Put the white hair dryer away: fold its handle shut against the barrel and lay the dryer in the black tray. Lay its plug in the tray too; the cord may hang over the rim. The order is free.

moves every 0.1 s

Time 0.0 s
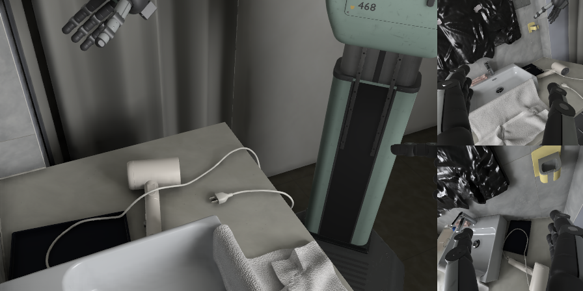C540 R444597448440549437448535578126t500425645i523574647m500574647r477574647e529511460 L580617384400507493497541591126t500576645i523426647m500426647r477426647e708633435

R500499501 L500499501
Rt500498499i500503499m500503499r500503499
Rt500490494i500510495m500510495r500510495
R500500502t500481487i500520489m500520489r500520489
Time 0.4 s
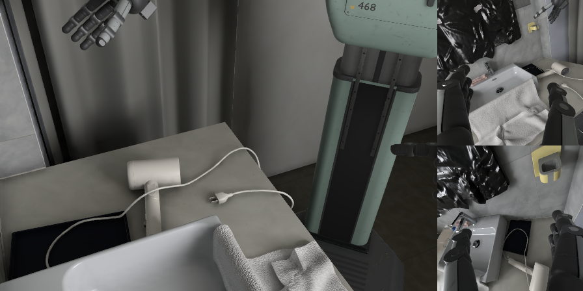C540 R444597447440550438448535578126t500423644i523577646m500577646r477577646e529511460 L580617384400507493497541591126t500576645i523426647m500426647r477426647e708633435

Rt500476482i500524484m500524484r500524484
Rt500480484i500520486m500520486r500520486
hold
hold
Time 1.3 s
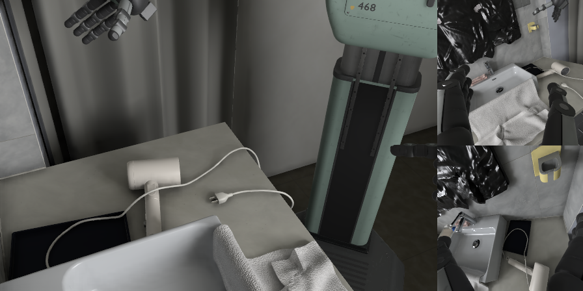C540 R444599448440549438448535578126t500398625i523602629m500602629r477602629e528511460 L580618384400507493497541591126t500576645i523426647m500426647r477426647e708634435

R500516502e501519499 L500516501e499518498
R500521501e500522498 L500520501e499521499
R500526501e497524498 L500525501e499523501
R500524501e497523498 L500524501e499522501
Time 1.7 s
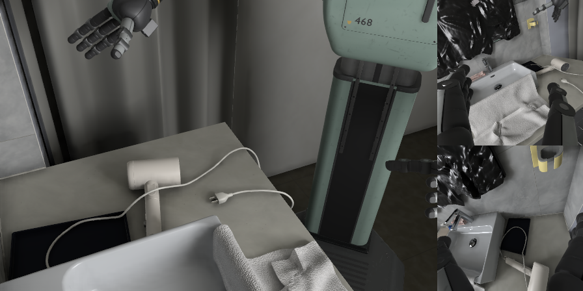C540 R444608448440550438448535578126t500398625i523602629m500602629r477602629e528520460 L580627384400507493497541591126t500576645i523426647m500426647r477426647e708642435

R500522502e498522498 L500522501e499521500
R500520502e500522498 L500519501e499521499
R500519502e501521498 L500518501e499520499
R501520501e501522498 L500520501e500520499
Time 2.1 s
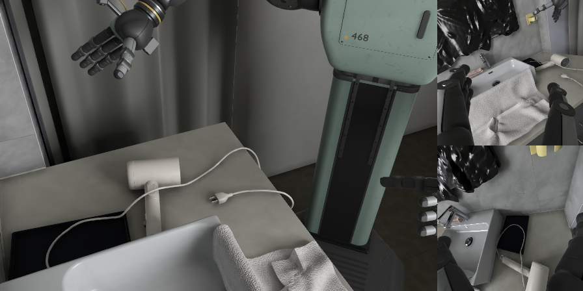C540 R444616448440550438448535578126t500398625i523602629m500602629r477602629e527529460 L580636384400507493497541591126t500576645i523426647m500426647r477426647e708651435

R501519501e502521499 L501519501e500520499
R500519501e501522499 L501519501e499521499
R500520502e500522498 L500520502e499521499
R500520502e500522498 L500520502e499521499
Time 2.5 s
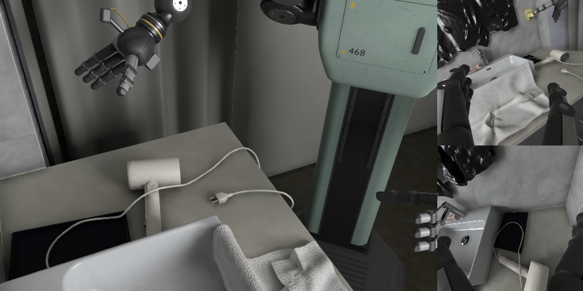C540 R444626448440549437448535578126t500398625i523602629m500602629r477602629e527539460 L580646384400507493497541591126t500576645i523426647m500426647r477426647e708660435

R500520501e501521499 L500520501e499521499
R500518501e502521499 L500518501e499520499
R500519501e501522499 L500519501e499521499
R500520501e500522498 L500520501e499521499
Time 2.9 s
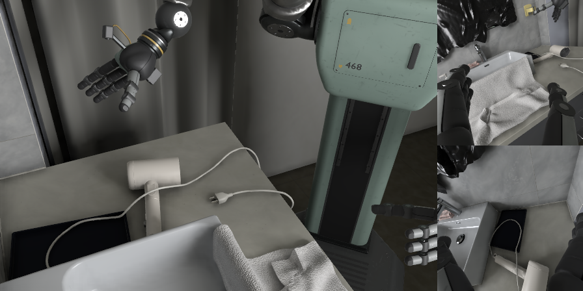C540 R444635448440549437448535578126t500398625i523602629m500602629r477602629e527547460 L580655384400507493497541591126t500576645i523426647m500426647r477426647e708669435

R500520501e500521499 L500520501e499520499
R500519501e501521499 L500518501e499520499
R500516502e504520499 L500515501e499519498
R500511502e507517500 L500510501e500516496
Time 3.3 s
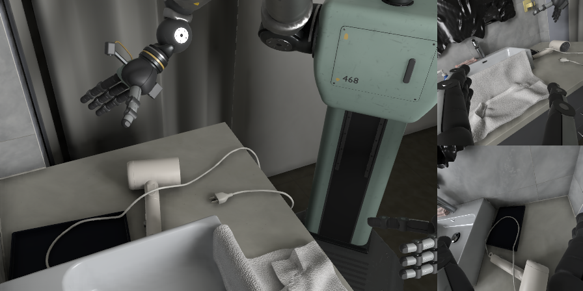C540 R444643448440550438448535578126t500398625i523602629m500602629r477602629e527556460 L580662384400507493497541591126t500576645i523426647m500426647r477426647e708678435

L500505501e500509497
hold
hold
R500501501
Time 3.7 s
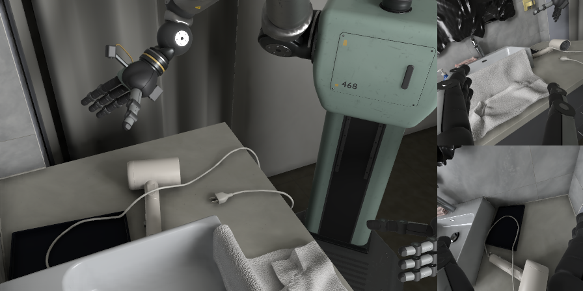C540 R444644448440549437448535578126t500398625i523602629m500602629r477602629e529558460 L580664384400507493497541591126t500576645i523426647m500426647r477426647e708680434

hold
Rt500501501i500499500m500499500r500499500
R502501503501497500500t500504504i500495503m500495503r500495503 L491498506497501499500
R504504505503493501500t500505504i500495503m500495503r500495503 L477496514492501498500
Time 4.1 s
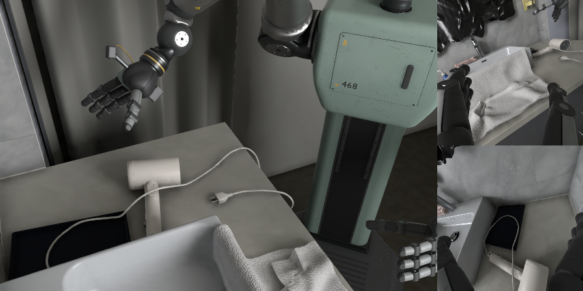C540 R445645448441550437447534577126t500399626i523600630m500600630r477600630e528558461 L579664384400507494497542591126t500576645i523426647m500426647r477426647e707680434

R504507507504490501500t500505504i500494503m500494503r500494503e479490519 L464494520488501497500
R505508507505489501500t500502502i500499501m500499501r500499501e479486527 L458493523486502497500
R507508507506487502500t500510507i500495504m500495504r500495504e481488527 L455492525485502497500
R508508507507487502500t500500501i500499501m500499501r500499501e483494518 L456493524485502497500
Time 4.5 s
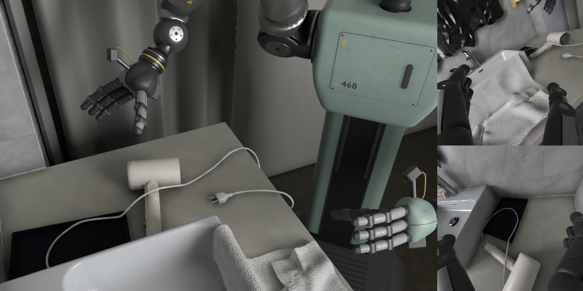C540 R447648450449553433436528571126t500403629i523596633m500596633r477596633e519553471 L563662392401510495501557582126t500576645i523426647m500426647r477426647e695685426

R507508507507487501500t500502502e484498512 L455494524484502496500
R507508506506487501500t500512507i500493503m500493503r500493503e485500509 L455493524484502496500
R507508507506487501500t500501500i500500499m500500499r500500499 L455493524485502496500
R508507507506487502500t500498499 L454493523485503496500
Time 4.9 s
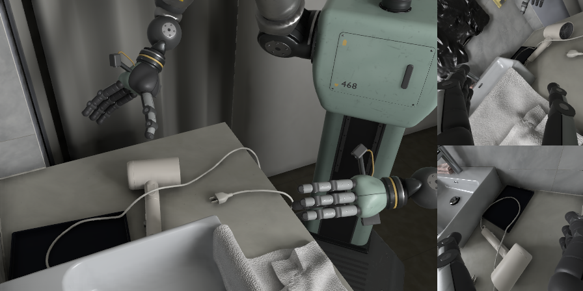C540 R450652452461559429422520559126t500410635i523591636m500591636r477591636e513552476 L543659402401514495507574567126t500576645i523426647m500426647r477426647e675689418

R508507507506487502500e491499510 L454494521485503497500
R508508507507487502500i500502499m500502499r500502499e492495517 L453495519484502497500
R508508507507487501500e493496514 L453496517484502496500
R509508506507487501500 L452496515484502496500
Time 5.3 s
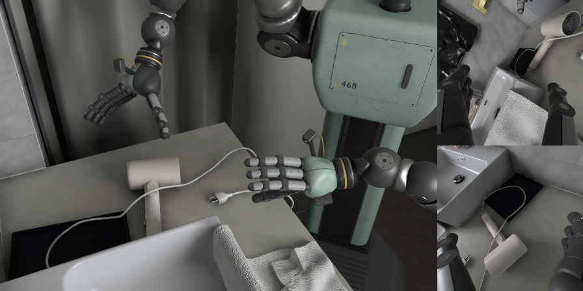C540 R454656455473565429411512544126t500405632i523593634m500593634r477593634e509551482 L522657411402519495514587547126t500576645i523426647m500426647r477426647e652688413

R508508506506487501500 L452498512485502497500
R509507506506487502500 L451498510485502497500
R509507506507487502500 L451498509484502497500
R509507506507487502500 L451499508484502497500
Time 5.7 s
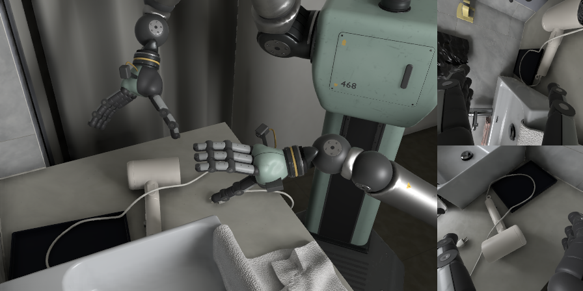C540 R457660457486571431404507527126t500405632i523594634m500594634r477594634e507552481 L500657416403523493521595525126t500576645i523426647m500426647r477426647e632682411

R509508506506487501500 L451500505485502497500e459476496
R509508506506487501500 L449500503485502497500
R508507505506488502500 L451501500485502497500
R508506505506488502500 L452502500485502497500
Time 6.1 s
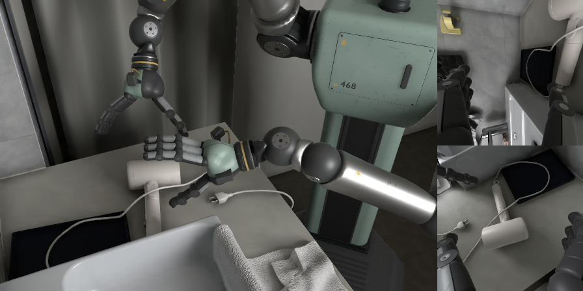C540 R461664460497577437400503508126t500405632i523594634m500594634r477594634e506555478 L477657418404526491526596501126t500576645i523426647m500426647r477426647e614671411

R507506505506489501500 L457501499486502497500
R507506504505490501500 L460501499488501497500
R506505504504492501500e499503496 L467501499490501498500
R505503503503493501500 L474500500492501499500
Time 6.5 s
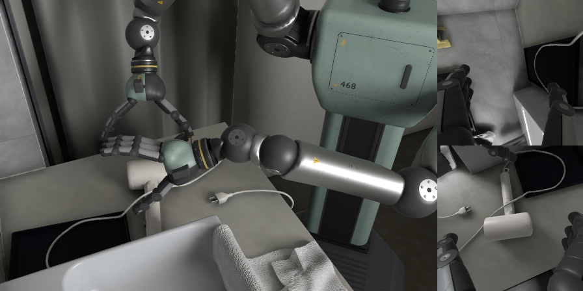C540 R463667462506583444400501491126t500405632i523594634m500594634r477594634e506556475 L456659418405529488531593479126t500576645i523426647m500426647r477426647e599660414

R504501502502495501500 L485499500495501500500
hold
L501499499
hold
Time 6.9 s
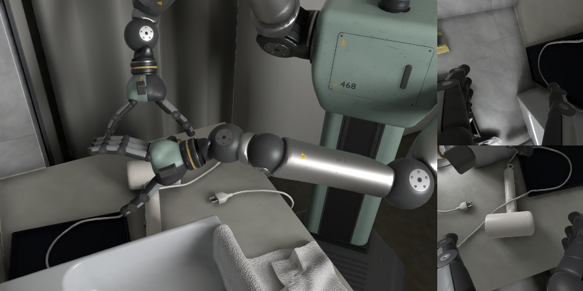C540 R464668462507584446401500487126t500405632i523594634m500594634r477594634e506557475 L452659418405529488531591474126t500576645i523426647m500426647r477426647e596657416

hold
hold
R502498501
L502498501
R502498501
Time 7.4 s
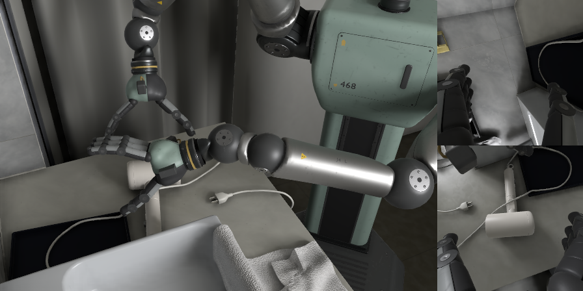C540 R464668462507584446401500487126t500405632i523594634m500594634r477594634e506556475 L452659418405529488531592475126t500576645i523426647m500426647r477426647e596657416

L502498501
hold
hold
R502510498t500505504i500497502m500497502r500497502 L504509500e502502499
R504522495t500507505i500495504m500495504r500495504 L507519500e506507498
